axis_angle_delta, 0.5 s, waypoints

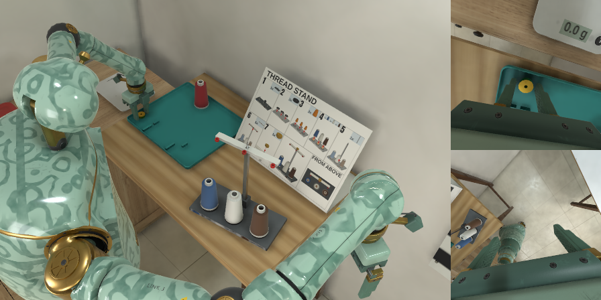R 530 -355 426, 0 0 -100, 0 -100 0, 110. L 256 628 23, 0 0 -100, 86 51 0, 39. Base. Camera 168 -726 1236, 20 65 -73, 96 -29 0

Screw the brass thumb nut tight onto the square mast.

right position: 0.0 0.0 0.0
left position: -0.1 0.0 0.0; rotation: 0.99 -0.15 0.03 0.1; gripper: 0.4
base: 0.0 0.0 0.0
